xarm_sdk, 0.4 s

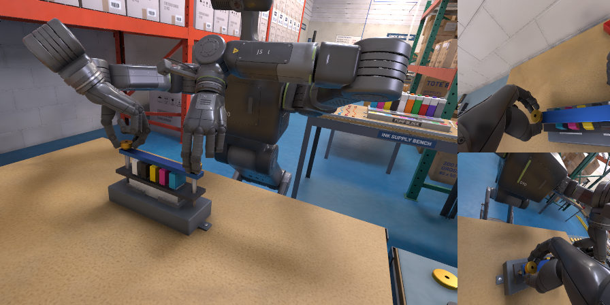R 486 -104 942, -1 1 -100, -76 64 1, 23, tips 16 28 125, 24 65 126, 6 65 125, -10 41 66, -22 39 60. L 489 84 943, 1 0 -100, -92 -40 -1, 24, tips 14 -26 125, 24 -65 125, 6 -65 126, -9 -40 66, -21 -39 60. Base. Camera 884 333 1161, -84 -38 -38, -44 89 9
right.set_servo_cartesian([485.9, -104.2, 942.1, 179.3, 0.2, -130.2])
right.set_gripper_position(200)
right.move_thumb(15.9, 27.6, 124.6)
right.move_index(24.0, 65.2, 125.8)
right.move_middle(6.3, 65.2, 125.2)
right.move_ring(-9.7, 40.5, 66.2)
right.move_little(-21.5, 38.9, 59.9)
left.set_servo_cartesian([488.7, 83.7, 943.2, -179.7, -0.1, -66.5])
left.set_gripper_position(209)
left.move_thumb(13.7, -26.2, 124.8)
left.move_index(23.8, -65.0, 125.2)
left.move_middle(6.5, -64.5, 125.8)
left.move_ring(-9.5, -39.9, 65.8)
left.move_little(-21.4, -39.5, 59.9)
base.move(0.0, 0.0, 0.0)

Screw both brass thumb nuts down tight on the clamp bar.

right.set_servo_cartesian([485.5, -105.1, 942.5, 180.1, 0.0, -173.1])
right.set_gripper_position(39)
right.move_thumb(17.5, 52.3, 115.9)
right.move_index(21.9, 53.8, 122.4)
right.move_middle(5.5, 53.7, 120.6)
right.move_ring(-9.7, 40.6, 61.6)
right.move_little(-21.0, 39.7, 55.3)
left.set_servo_cartesian([487.6, 84.1, 943.3, -180.3, 0.1, -109.0])
left.set_gripper_position(42)
left.move_thumb(17.1, -52.0, 116.3)
left.move_index(21.7, -55.2, 122.0)
left.move_middle(5.5, -53.4, 120.2)
left.move_ring(-9.5, -40.4, 61.7)
left.move_little(-20.4, -39.5, 56.6)
base.move(-0.1, -0.2, 0.0)
